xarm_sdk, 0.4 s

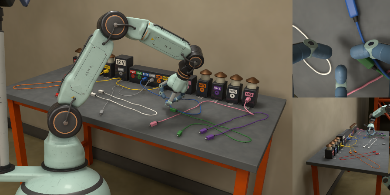R 259 -389 41, 28 37 -88, -54 -70 -47, 29, tips 0 -23 132, 19 11 133, -19 11 133. Base. Camera -1051 -278 582, 93 -1 -37, -1 -100 2
arm.set_servo_cartesian([259.4, -389.1, 40.8, -152.2, 0.2, -37.8])
arm.set_gripper_position(172)
arm.move_thumb(0.0, -22.6, 132.3)
arm.move_index(19.2, 11.4, 132.7)
arm.move_middle(-19.3, 11.0, 132.9)
base.move(0.0, 0.0, 0.0)

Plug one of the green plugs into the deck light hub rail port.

arm.set_servo_cartesian([270.0, -373.1, 16.6, -151.8, 0.4, -37.5])
arm.set_gripper_position(170)
arm.move_thumb(0.0, -22.1, 132.3)
arm.move_index(19.3, 11.5, 132.7)
arm.move_middle(-19.5, 10.8, 132.8)
base.move(0.0, -0.1, 0.0)
